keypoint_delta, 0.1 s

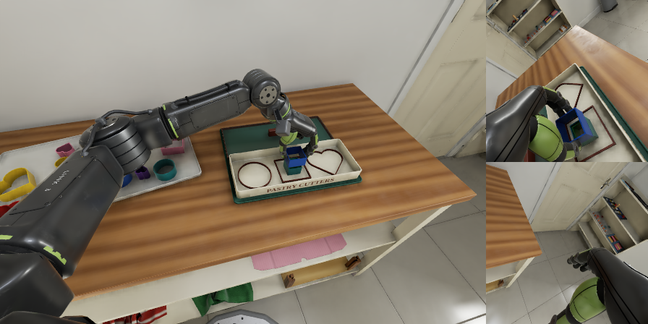R 527 245 142, 0 100 1, 63 -1 78, 96, tips 15 -12 123, 21 106 124, 4 106 125, -13 107 122, -28 104 102. L 142 439 423, 0 100 -1, -98 0 -20, 43, tips 15 -17 124, 24 -75 125, 6 -75 125, -10 -43 56, -22 -42 50. Base. Head 10 48. Camera 515, 0 75 67, 100 0 0

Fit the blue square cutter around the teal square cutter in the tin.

R500500500500500500500500500 L500502499515500503486500498t501486498i499508499m500507498r500501500l501500500 B500500500
